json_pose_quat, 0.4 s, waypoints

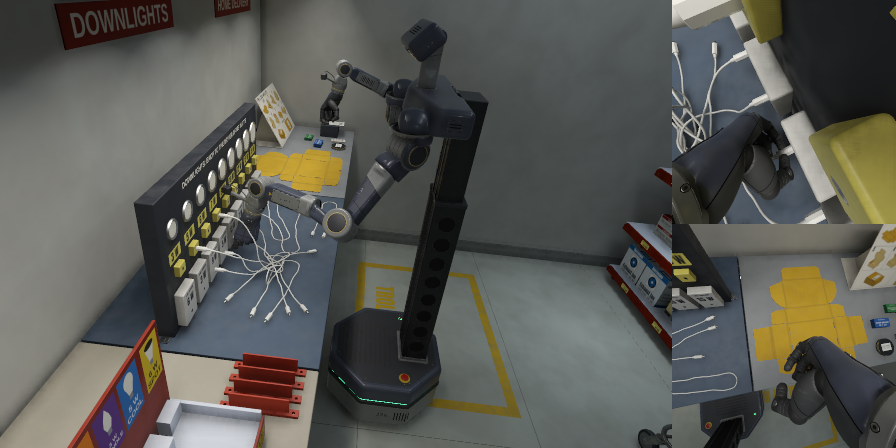R 356 -386 303, -27 51 -82, 69 -49 -53, 10, tips 17 29 106, 18 65 108, 6 43 75, -10 41 66, -21 39 59. L 610 191 36, 33 -52 -79, -5 -84 54, 0, tips 17 -37 105, 18 -57 108, 7 -45 62, -10 -43 56, -22 -42 51. Base. Camera 228 1400 850, 3 -86 -50, -99 -8 8
{"right": {"position": [0.356, -0.386, 0.303], "rotation": [0.300, -0.863, -0.407, 0.015], "gripper": 0.010, "thumb": [0.017, 0.029, 0.106], "index": [0.018, 0.065, 0.108], "middle": [0.006, 0.043, 0.075], "ring": [-0.010, 0.041, 0.066], "little": [-0.021, 0.039, 0.059]}, "left": {"position": [0.610, 0.191, 0.036], "rotation": [0.281, 0.945, 0.023, 0.166], "gripper": 0.000, "thumb": [0.017, -0.037, 0.105], "index": [0.018, -0.057, 0.108], "middle": [0.007, -0.045, 0.062], "ring": [-0.010, -0.043, 0.056], "little": [-0.022, -0.042, 0.051]}, "base": [0.000, 0.000, 0.000]}

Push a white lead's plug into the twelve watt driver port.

{"right": {"position": [0.356, -0.386, 0.302], "rotation": [0.301, -0.863, -0.407, 0.015], "gripper": 0.009, "thumb": [0.018, 0.030, 0.106], "index": [0.017, 0.065, 0.108], "middle": [0.006, 0.043, 0.074], "ring": [-0.010, 0.040, 0.066]}, "left": {"position": [0.622, 0.187, 0.042], "rotation": [0.281, 0.944, 0.019, 0.173], "thumb": [0.022, -0.061, 0.088], "index": [0.024, -0.033, 0.088], "ring": [-0.010, -0.042, 0.056]}}
